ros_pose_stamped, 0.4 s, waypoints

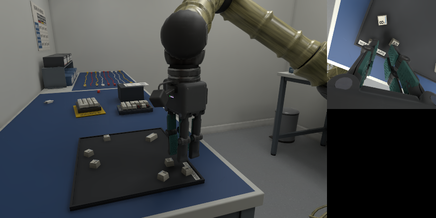R 624 86 912, 0 -1 -100, 51 -86 1, 24. Camera 652 521 1129, 3 -96 -28, -100 -3 -1
pose: {position: {x: 0.6235, y: 0.0855, z: 0.9120}, orientation: {x: 0.965, y: 0.263, z: -0.003, w: 0.005}}
gripper: {position: 0.0239}

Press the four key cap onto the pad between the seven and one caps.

pose: {position: {x: 0.6169, y: 0.1101, z: 0.9020}, orientation: {x: 0.962, y: 0.271, z: 0.000, w: 0.000}}
